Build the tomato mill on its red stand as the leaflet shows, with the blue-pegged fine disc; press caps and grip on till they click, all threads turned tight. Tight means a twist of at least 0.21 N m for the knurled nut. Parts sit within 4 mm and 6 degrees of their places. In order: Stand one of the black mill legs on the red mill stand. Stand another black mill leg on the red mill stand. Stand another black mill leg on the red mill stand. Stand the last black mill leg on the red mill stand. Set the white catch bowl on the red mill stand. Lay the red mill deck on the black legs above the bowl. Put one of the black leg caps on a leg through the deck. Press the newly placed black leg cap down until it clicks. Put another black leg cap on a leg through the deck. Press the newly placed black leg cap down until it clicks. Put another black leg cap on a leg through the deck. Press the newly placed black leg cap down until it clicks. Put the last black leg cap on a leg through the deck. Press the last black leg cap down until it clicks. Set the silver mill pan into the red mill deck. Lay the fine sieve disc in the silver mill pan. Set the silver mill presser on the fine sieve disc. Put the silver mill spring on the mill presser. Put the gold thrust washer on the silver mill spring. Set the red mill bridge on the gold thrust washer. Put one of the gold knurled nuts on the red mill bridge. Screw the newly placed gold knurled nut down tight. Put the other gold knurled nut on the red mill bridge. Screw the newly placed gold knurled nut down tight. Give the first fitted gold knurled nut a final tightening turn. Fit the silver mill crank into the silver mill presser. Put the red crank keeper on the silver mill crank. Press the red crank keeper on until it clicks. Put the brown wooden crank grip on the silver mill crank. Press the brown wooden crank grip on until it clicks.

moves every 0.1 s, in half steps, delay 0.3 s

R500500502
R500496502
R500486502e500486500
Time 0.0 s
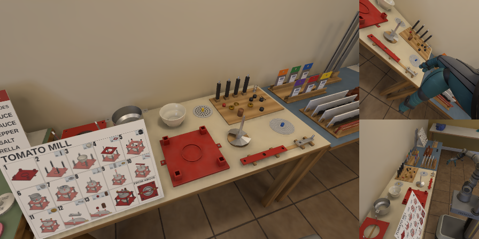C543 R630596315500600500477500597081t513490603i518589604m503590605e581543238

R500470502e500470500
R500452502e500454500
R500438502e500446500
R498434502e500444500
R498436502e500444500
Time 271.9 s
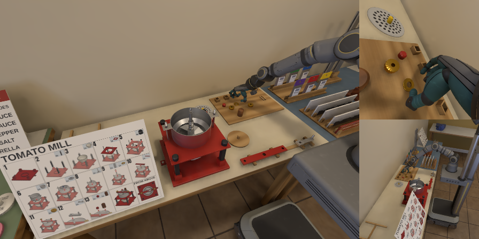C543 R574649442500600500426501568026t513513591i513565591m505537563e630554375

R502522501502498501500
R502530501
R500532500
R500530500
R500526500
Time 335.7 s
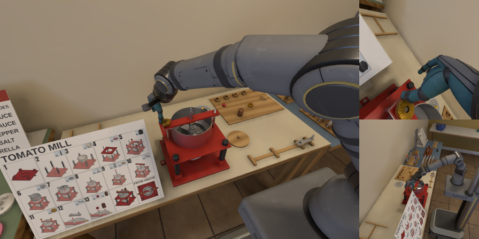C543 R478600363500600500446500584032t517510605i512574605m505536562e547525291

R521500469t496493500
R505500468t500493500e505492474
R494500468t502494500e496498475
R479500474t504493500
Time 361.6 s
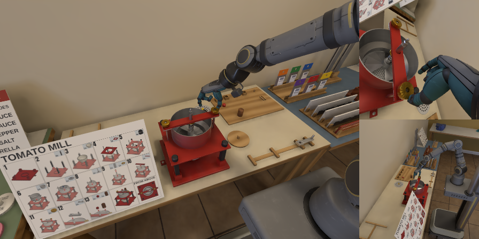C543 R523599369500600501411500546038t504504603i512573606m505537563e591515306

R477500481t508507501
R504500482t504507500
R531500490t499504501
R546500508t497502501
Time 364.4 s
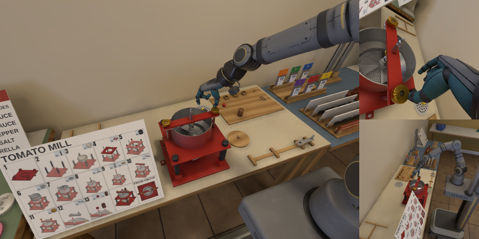C543 R522599372500600501411500546033t507510604i512573606m505537563e591516308

R513500486t508496500
Rt504501501
Rt501504501
R502500501
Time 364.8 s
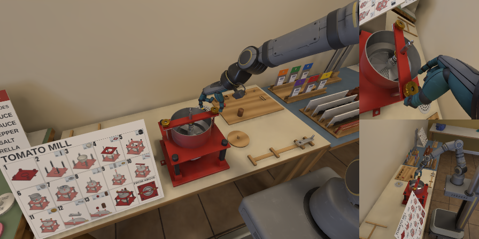C543 R524600368500600501411500546042t511501604i512573606m505537563e592514305

Rt500503500
hold
R505500498t500502500i500496500
R515502494t500503500
R518504491500482500500t500503500
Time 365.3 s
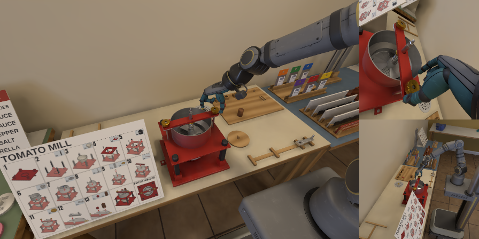C543 R525600367500600500411500546038t513505605i512573606m505537563e592514304

R515502494500452500500t500503500i500496500
R508500496499422502500t500503500i500496500
R504498499499404502500t500503500i500495500
R504500501499396502500t500504500i500495500
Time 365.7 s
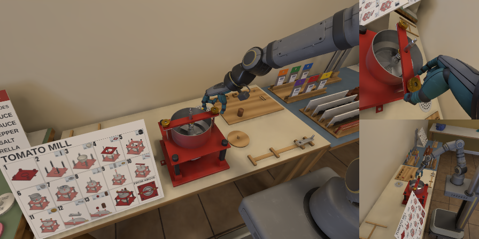C543 R527600366500600500408500538033t513508605i512569606m505537563e594514305

R502500501500394500500t500504500i500494500
R504502501500410500500t500504500i500494500
R502502501500442500500t500504500i500494500
Rt500504500i500494500
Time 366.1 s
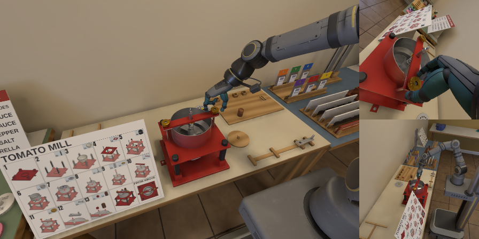C543 R527600366500600500401500485026t513512605i512563606m506537563e600523318

Rt500505500i500494500
Rt500505500i501494500
Rt500505500i500497500
R501498503500524500500t500502499i500496499
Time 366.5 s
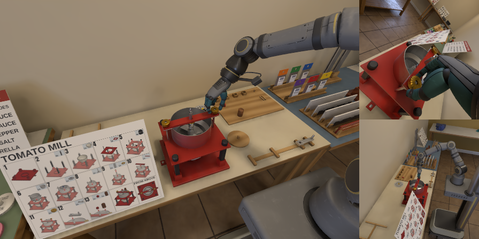C543 R527600366499600500408500461018t513516605i512556606m506537563e600528324

R501498503500564500500t500506499i501492498m500500499
R499498502498604499500t501510498i502488497m500500497
R502498501498628499500t501512498i502487496
R502500501500636500500m500500497
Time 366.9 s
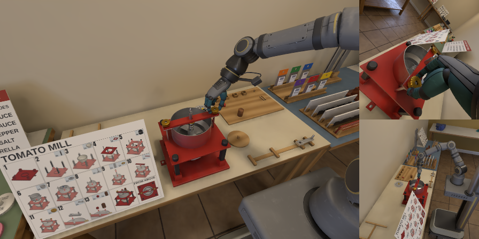C543 R527600366500600500404500471016t512518605i512555606m506537562e600526322

R504502501500634500500t502513497i502487496m500500497
R506502502500626500500
R506500502502608501500t503513497m500500497
R503498503502590501500
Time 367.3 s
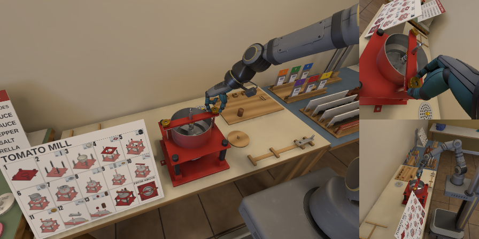C543 R527600366501600500408501539015t511518605i513553606m506537559e594514305

R502496501501576503500
R500498500501572503500m500500498
R500498500500578500500
R501498503503584499500
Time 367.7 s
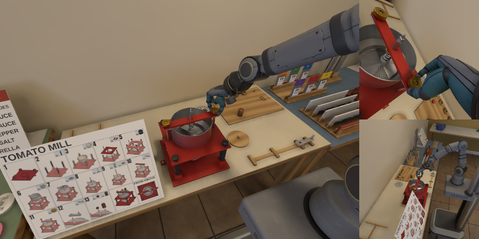C543 R527600366500600499441501581014t513519604i513554606m506537556e584511294

R501498504503592499500m500500498
R502498505504608499500
R502498505503624499500e446520539
R501498503503636499500
